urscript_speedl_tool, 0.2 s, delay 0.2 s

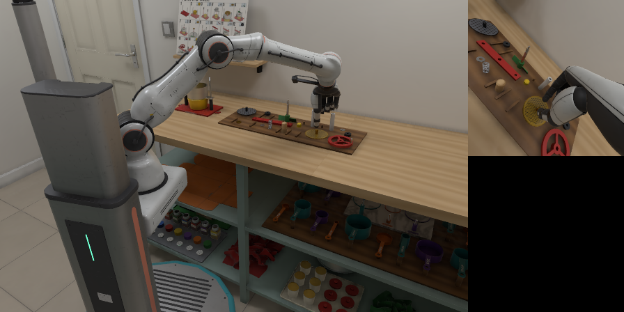R 326 566 1328, -1 100 0, 26 0 97, 8, tips 21 45 177, 22 88 178, 9 62 106, -14 57 94, -30 56 85. Base. Camera 1495, -1 48 88, 100 3 0

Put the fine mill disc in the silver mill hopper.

speedl(in_tool([0.000, 0.000, 0.000, 0.00, 0.00, 0.00]), a=5)
rq_move(239)
set_thumb([0.000, 0.000, 0.000])
set_index([0.000, 0.000, 0.000])
set_middle([0.000, 0.000, 0.000])
set_ring([0.000, 0.000, 0.000])
set_little([0.000, 0.000, 0.000])
set_base([0.000, 0.000, 0.00])
